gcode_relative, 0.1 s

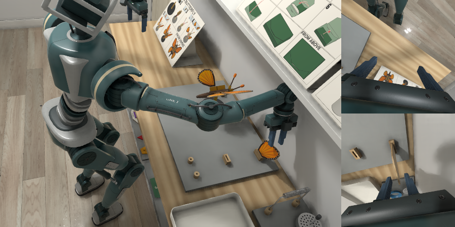R 488 -638 166, -12 -30 -95, 94 -35 -1, 34. L 380 182 280, 0 0 -100, 0 100 0, 110. Base. Camera -310 -868 1003, 47 50 -73, 79 -61 10

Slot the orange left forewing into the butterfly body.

T1 G91 G1 X-0.4 Y0.3 Z-4.4 A0.0 B0.1 C0.2 S34.2
